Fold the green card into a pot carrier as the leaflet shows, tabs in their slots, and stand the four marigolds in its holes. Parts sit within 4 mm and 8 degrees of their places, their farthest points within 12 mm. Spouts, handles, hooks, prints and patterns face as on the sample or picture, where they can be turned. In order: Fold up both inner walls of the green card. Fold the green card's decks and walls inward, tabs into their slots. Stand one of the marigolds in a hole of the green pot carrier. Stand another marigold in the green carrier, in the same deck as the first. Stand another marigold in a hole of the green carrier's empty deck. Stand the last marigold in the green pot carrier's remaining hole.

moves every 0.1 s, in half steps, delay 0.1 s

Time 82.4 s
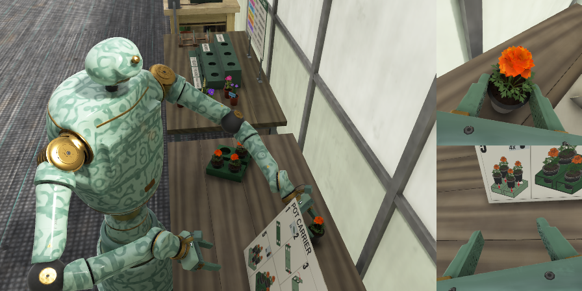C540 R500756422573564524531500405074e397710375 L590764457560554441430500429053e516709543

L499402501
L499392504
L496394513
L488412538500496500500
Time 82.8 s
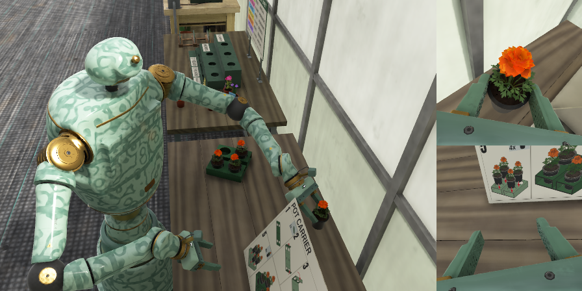C540 R500756422573564524531500405074e397710375 L589743458560555441430500429053e521698551

L478434565500492500500
L470462588499490499500
L466484598499490499500
L465498602500488500500
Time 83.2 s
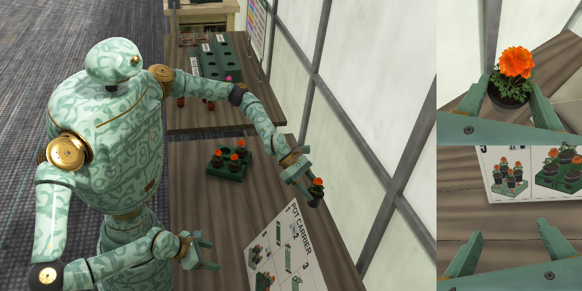C540 R500756422573564524531500405074e397710375 L583734475564554445435500424053e520695570

L465500602500488500500
L465500602500488500500
L465500602500488500500
L465500602500490500500
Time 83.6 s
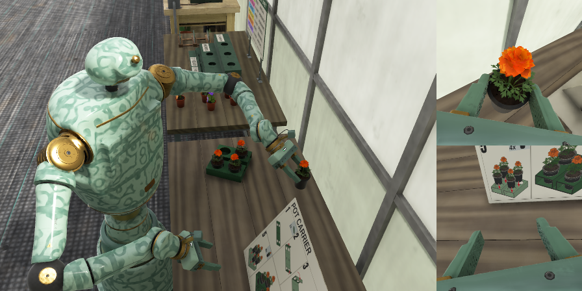C540 R500756422573564524531500405074e397710375 L575734496568554451442500419053e513693589

L465500602500490500500
L465500602500488500500
L465502602501488499500
L465502602501488499500
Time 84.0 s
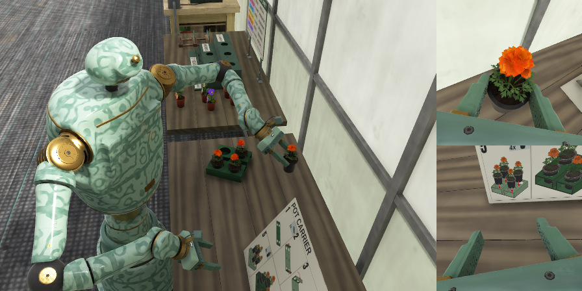C540 R500756422573564524531500405074e397710375 L567734517572554457449500414053e502688606

L463502601500490500500
L465500600500490500500
L466500592500490500500
L474500570500492500500
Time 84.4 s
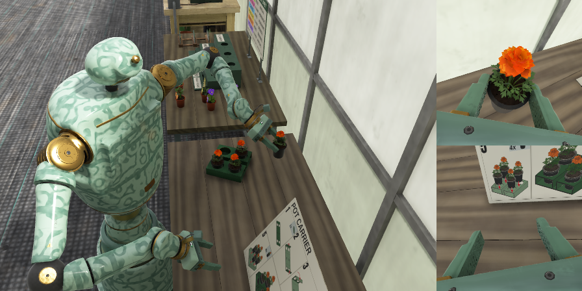C540 R500756422573564524531500405074e397710375 L560734538575554463456500410053e489678618

L482502547500494500500
L492502526
hold
hold
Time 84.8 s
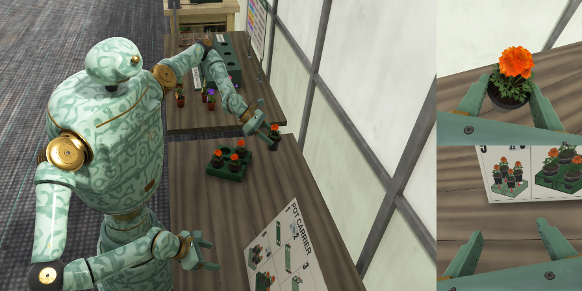C540 R500756422573564524531500405074e397710375 L557734544576554465458500409053e485674620

hold
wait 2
B492498503
B479495509
L494496503500500500500 B464491516
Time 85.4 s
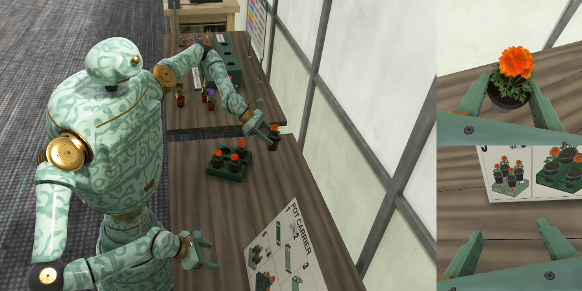C540 R498757424572565525532500405074e394710376 L554735546576555466459500409053e480674622

B453488521
B445486524
L497498500 B443486525
B446487524
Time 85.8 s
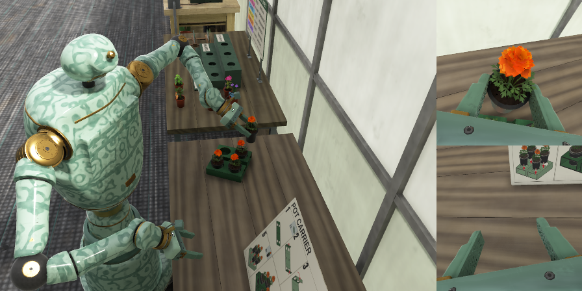C540 R480756436571564529538500408074e381710381 L528734561579554471465500406053e450674632

B452488521
B463491517
B477494511
hold
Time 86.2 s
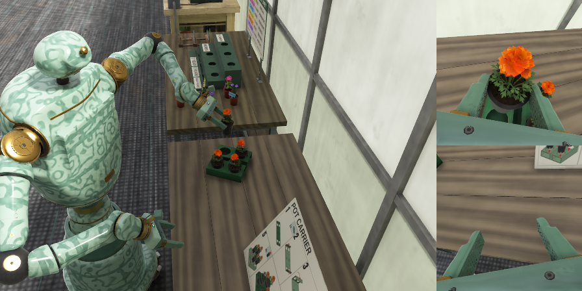C540 R467756443569564533543499410074e371710383 L508734571580554475470500405053e427674638

hold
hold
hold
hold
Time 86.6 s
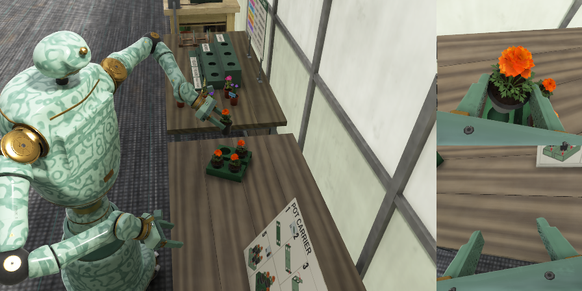C540 R468756443569564533543500410074e371710383 L509735571580555475470500405053e427674637

hold
hold
hold
hold
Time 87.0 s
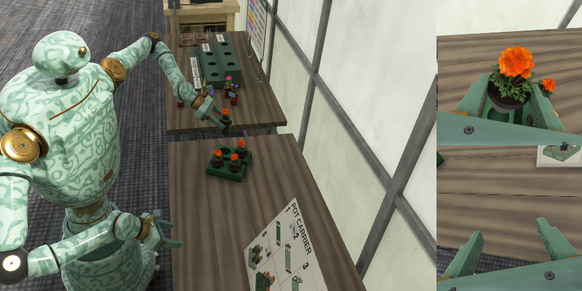C540 R468756443569564533543500410074e371710383 L509735571580555475470500405053e427674638

L499524499
L499550499
L497574497
L497584497
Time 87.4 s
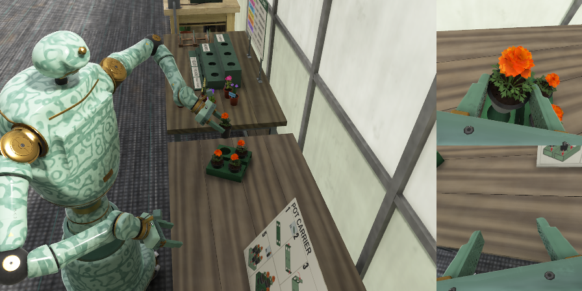C540 R468756443569564533543500410074e371710383 L509744571580555475470500405053e430678636

L497580497
L497570497
L496556499
L496542499
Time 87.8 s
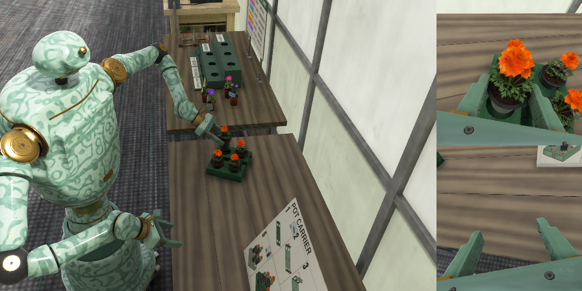C540 R468756443569564533543500410074e371710383 L508759571580555475470500405053e434686633

L499534499
L499534499
L499532499
L499528499
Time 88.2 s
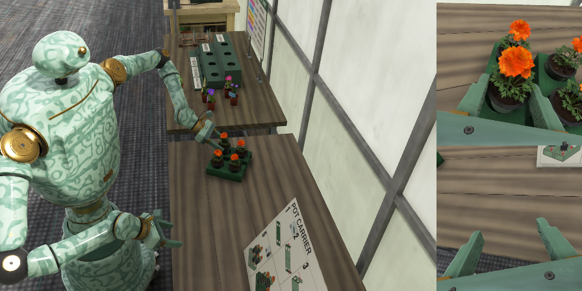C540 R468756443569564533543500410074e371710383 L508767570580555475470500405053e436690631

L499518501
L499506501500500500521
hold
hold
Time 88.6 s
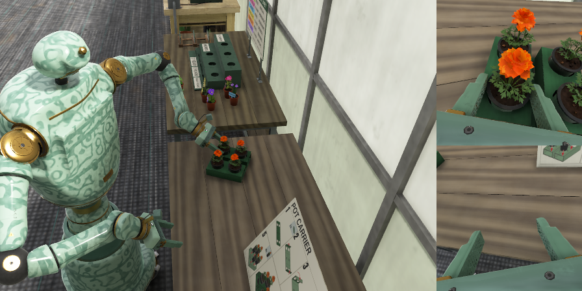C540 R468756443569564533543500410074e371710383 L508769570580555475470500405074e436692630

hold
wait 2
L485484505
L468468510
L454454516
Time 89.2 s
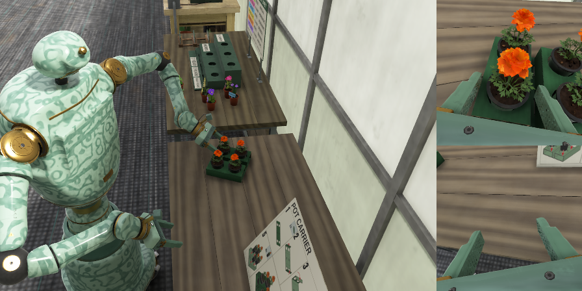C540 R468756443569564533543500410074e371710383 L506767571580555475470500405074e434689632

L451448519
L457438525
L465432530
L474428536
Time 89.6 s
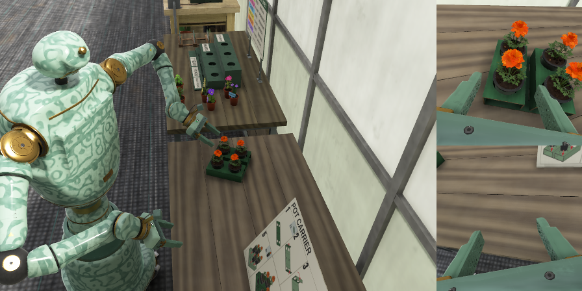C540 R468756443569564533543500410074e371710383 L496755576580555475470500405074e426676638

L482432536
L489446528500502500500e458446509
L493464518e466468506
L496482510
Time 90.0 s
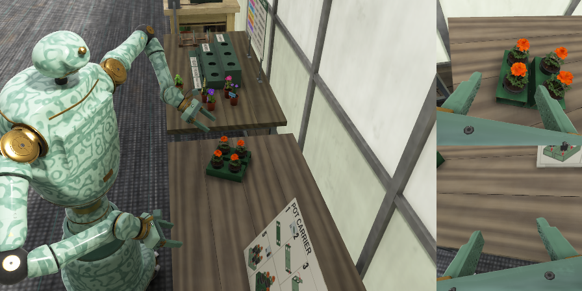C540 R467756443569564533543500410074e371710383 L493742582580555475470500405074e418664640

hold
hold
hold
hold
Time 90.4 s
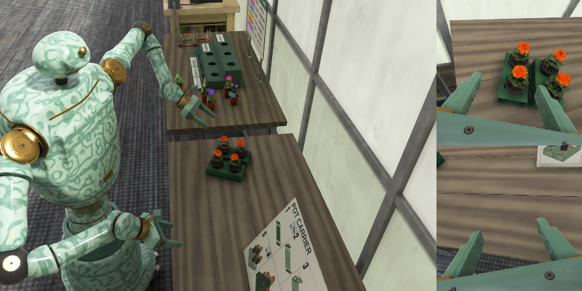C540 R468756443569564533543500410074e371710383 L492741583580555475470500405074e417663640

hold
hold
L500498500
hold
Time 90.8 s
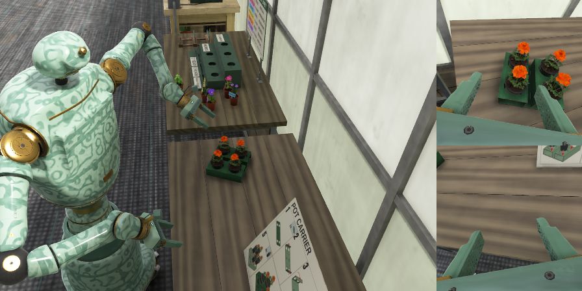C540 R468756443569564533543500410074e371710383 L492741583580555475470500405074e417663640

hold
hold
hold
hold
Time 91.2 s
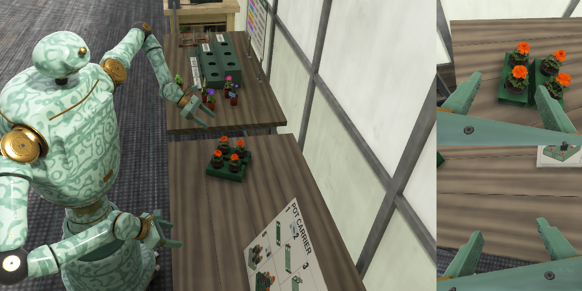C540 R468756443569564533543500410074e371710383 L492741583580555475470500405074e417663640

done
